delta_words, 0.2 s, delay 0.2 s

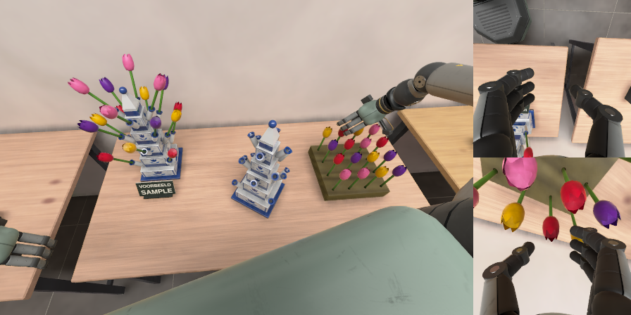R 452 605 578, -24 91 33, -82 -1 -57, 55, tips 0 -37 145, 23 36 147, 0 36 147, -23 36 147. L -502 548 88, -1 100 0, -100 -1 -3, 55, tips 0 38 145, 23 -36 147, 0 -36 147, -23 -36 147. Base. Head -19 55. Camera 824, 0 82 57, 100 0 0

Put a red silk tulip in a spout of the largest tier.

R right 1 down 37 away 2 tipaway 0 open 1t500499500i500500500m500500500r500500500 L right 0 open 1t500500500i500500500m500500500r500500500 B500500500
